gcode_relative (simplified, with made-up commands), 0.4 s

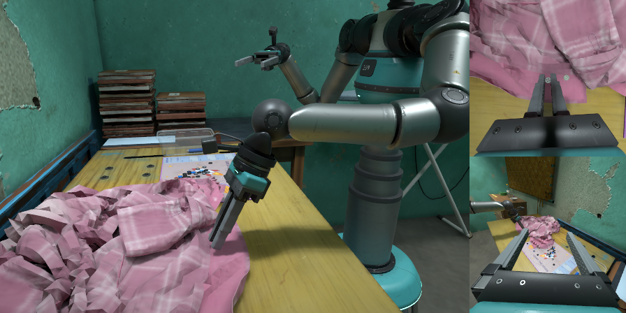R 380 -152 298, 64 75 -14, 76 -65 1, 80. L 541 352 24, 43 6 -90, 15 -99 1, 11. Camera 576 809 337, -14 -93 -33, -99 15 -1

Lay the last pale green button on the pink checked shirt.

T2 G91 G1 X0.1 Y0.2 Z-3.7 A0.0 B0.0 C0.0 S0.0
